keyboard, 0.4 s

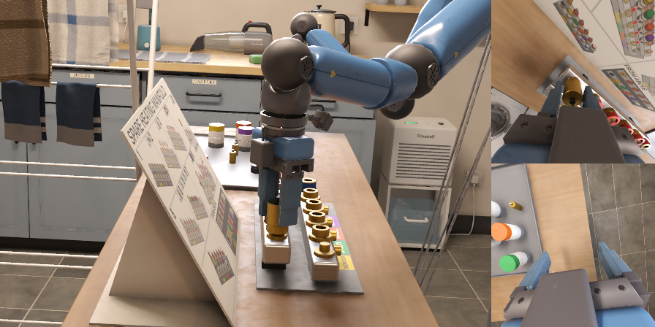R 91 385 2064, -34 94 1, 2 0 100, 94. L 66 368 1069, 0 100 0, -54 0 84, 42. Base. Camera 1338, 1 27 96, 100 -5 0

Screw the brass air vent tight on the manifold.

L> a1 q48
